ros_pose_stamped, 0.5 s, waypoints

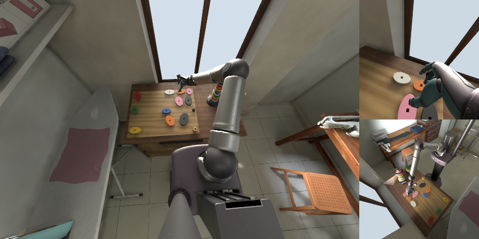R 716 103 945, 1 42 -91, 100 -3 -1, 50, tips 15 2 124, 15 91 125, 6 44 74, -10 40 66, -22 39 60. Base. Camera 8 149 1713, 46 -3 -89, -7 -100 0
pose: {position: {x: 0.7163, y: 0.1026, z: 0.9448}, orientation: {x: -0.700, y: -0.681, z: -0.153, w: 0.154}}
gripper: {position: 0.0501}
thumb: {thumb_x: 0.0147, thumb_y: 0.0023, thumb_z: 0.1243}
index: {index_x: 0.0152, index_y: 0.0911, index_z: 0.1254}
middle: {middle_x: 0.0062, middle_y: 0.0436, middle_z: 0.0739}
ring: {ring_x: -0.0096, ring_y: 0.0401, ring_z: 0.0655}
little: {little_x: -0.0217, little_y: 0.0389, little_z: 0.0595}
base: {forward: 0.0000, left: 0.0000, turn_left: 0.000}

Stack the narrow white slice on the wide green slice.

pose: {position: {x: 0.7708, y: 0.1834, z: 0.8582}, orientation: {x: -0.700, y: -0.680, z: -0.155, w: 0.151}}
gripper: {position: 0.0507}
thumb: {thumb_x: 0.0147, thumb_y: 0.0021, thumb_z: 0.1243}
index: {index_x: 0.0153, index_y: 0.0914, index_z: 0.1248}
middle: {middle_x: 0.0062, middle_y: 0.0436, middle_z: 0.0740}
ring: {ring_x: -0.0096, ring_y: 0.0401, ring_z: 0.0656}
little: {little_x: -0.0215, little_y: 0.0389, little_z: 0.0596}
base: {forward: -0.0001, left: 0.0001, turn_left: 0.000}
